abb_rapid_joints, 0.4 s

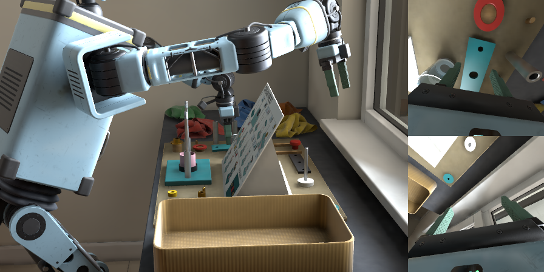R joints 125 39 -87 59 77 -99 76, 653 -412 313, 13 -22 -97, 86 52 0, 110. L joints 110 13 -108 59 -85 67 -163, 623 101 53, 6 -3 -100, 49 87 0, 67. Torso joints 418. Base. Camera -489 -1592 654, 49 82 -28, 85 -52 -3
T_ROB_R: MoveAbsJ [125.3,39.2,-87.3,58.7,77.1,-98.7,75.9], vmax, fine, tool0;
T_ROB_R: g_MoveTo 110.0;
T_ROB_L: MoveAbsJ [110.0,12.7,-108.5,59.1,-85.4,66.9,-162.6], vmax, fine, tool0;
T_ROB_L: g_MoveTo 67.2;
Set_torso [418.5];
Set_base [0.0,0.0,0.0];

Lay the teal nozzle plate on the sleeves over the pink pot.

T_ROB_R: MoveAbsJ [125.3,39.3,-87.3,58.9,77.0,-98.7,76.1], vmax, fine, tool0;
T_ROB_L: MoveAbsJ [109.5,12.5,-108.6,58.7,-85.6,66.5,-162.7], vmax, fine, tool0;
Set_base [-0.1,0.0,0.0];
